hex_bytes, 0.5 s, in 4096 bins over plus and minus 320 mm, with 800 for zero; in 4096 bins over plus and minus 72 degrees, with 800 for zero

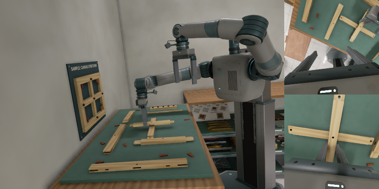R -27 417 1294, 0 100 -1, -12 0 -99, 33. L 214 149 1096, 0 100 0, -46 0 89, 128. Base. Camera 1314, -2 17 98, 99 12 0

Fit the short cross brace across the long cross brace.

8257EE81B87D7A8800FFF800800800800800800000800800800
